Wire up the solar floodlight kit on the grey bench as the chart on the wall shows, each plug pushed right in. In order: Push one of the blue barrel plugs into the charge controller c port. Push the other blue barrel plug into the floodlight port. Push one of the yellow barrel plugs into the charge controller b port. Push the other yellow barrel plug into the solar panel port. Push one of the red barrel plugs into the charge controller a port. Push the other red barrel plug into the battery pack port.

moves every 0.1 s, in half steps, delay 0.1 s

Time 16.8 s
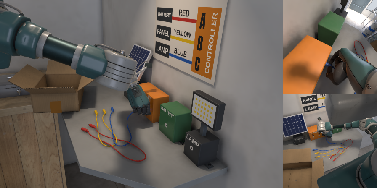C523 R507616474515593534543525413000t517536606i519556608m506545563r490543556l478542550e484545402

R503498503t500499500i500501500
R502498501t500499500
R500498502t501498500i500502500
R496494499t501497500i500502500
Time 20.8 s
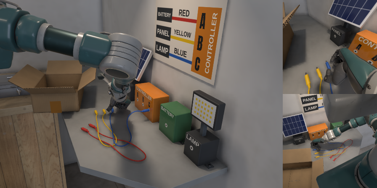C523 R469624495458587524551500586016t517525606i517569608m506543575r490540566l479539559e486539393

R495518503
R496514501500502500500
Rt500499500
hold
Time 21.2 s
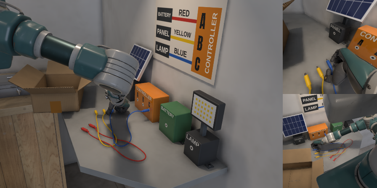C523 R469627496459588526553500584016t517525606i517569608m506543575r490540566l479539559e484544392

hold
hold
R496502501t499501501i500499500
Rt500504501i501495500
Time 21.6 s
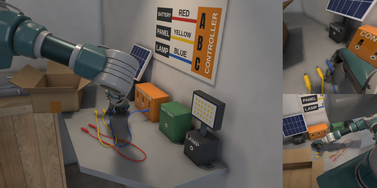C523 R469627496459588526553500585016t517525606i517569608m506543575r490540566l479539559e484544392

hold
Rt500504500i500495500
Ri500495500
Rt499502500i500495500
